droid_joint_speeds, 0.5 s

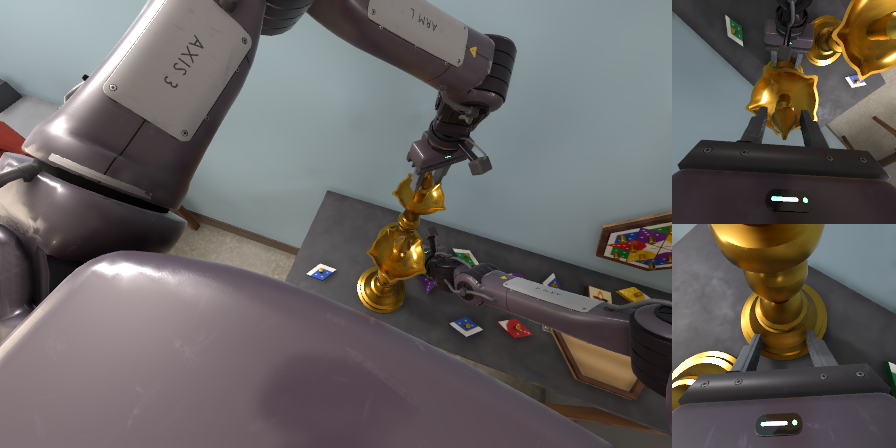R joints 59 20 -124 69 3 -13 -95, 515 -10 32, 44 47 -76, 73 -68 0, 60. L joints 112 1 -133 76 -52 31 -145, 548 24 309, 0 0 -100, -74 67 0, 44. Torso joints 874. Base. Camera 113 28 817, 43 22 -88, 45 -89 0

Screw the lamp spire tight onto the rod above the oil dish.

[0.00, 0.00, 0.00, 0.00, 0.00, 0.00, 0.00, 0.45, -0.10, 0.06, 0.17, -0.05, -0.19, -0.11, 0.67, 0.60, 0.000, 0.000, 0.000, 0.000]
